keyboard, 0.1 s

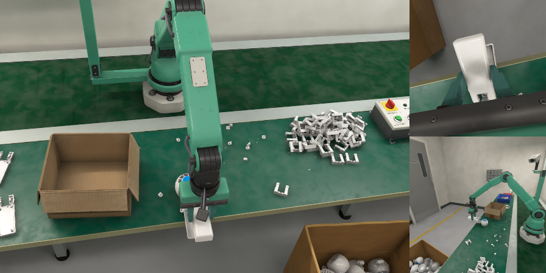R 57 891 569, 0 100 0, -99 0 -17, 42. Camera 952, 5 73 69, 100 -7 0

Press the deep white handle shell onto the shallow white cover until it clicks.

> a3 w4 x10
